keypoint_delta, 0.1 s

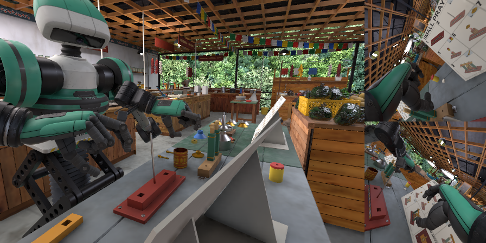R -138 139 344, 53 81 26, 73 -59 34, 56, tips 15 12 124, 24 82 125, 6 83 125, -10 40 66, -21 39 60. L 23 149 566, 54 81 24, -82 44 36, 28, tips 16 -17 106, 16 -77 108, 7 -44 74, -10 -40 66, -22 -39 60. Base. Camera 336, 0 19 98, 100 -1 0

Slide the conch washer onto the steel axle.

R500500500497503499504497502t500499500i500500500m500500500r500500500l500500500 L536514517485512478489512491t499500500i500500500m500500500r500500500l500500500 B500500500
